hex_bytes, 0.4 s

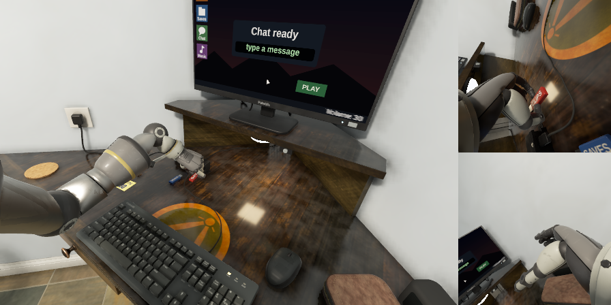R 139 167 1, 7 5 100, 97 -22 -6, 81, tips 13 -10 103, 18 89 104, 3 90 105, -11 90 102, -24 88 86. L -85 460 620, 23 87 43, -88 0 47, 6, tips 15 -26 91, 16 -52 92, 5 -38 53, -8 -35 47, -18 -35 43. Camera 1265, 3 50 86, 100 -6 0

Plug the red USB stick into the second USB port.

80080080080080080000080080080080080080080080080080080080080080080075BC028C27866F972CFFF800800800800800800800800800800800800800800800
